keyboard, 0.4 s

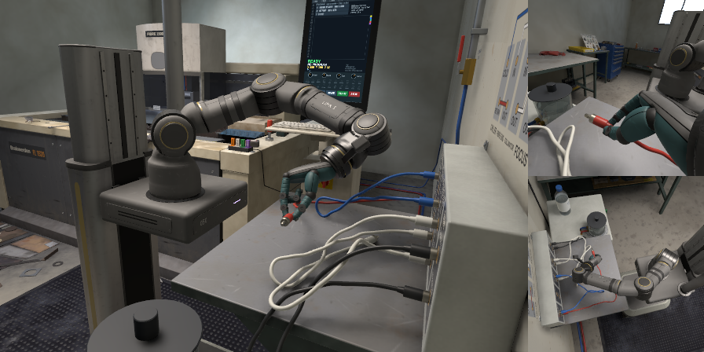R 54 236 568, -26 78 -57, -94 -6 35, 0, tips 15 30 104, 13 47 106, 6 37 54. Base. Camera 318, 1 28 96, 100 -3 0

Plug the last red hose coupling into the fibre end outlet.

> d51 r20 w44 q24
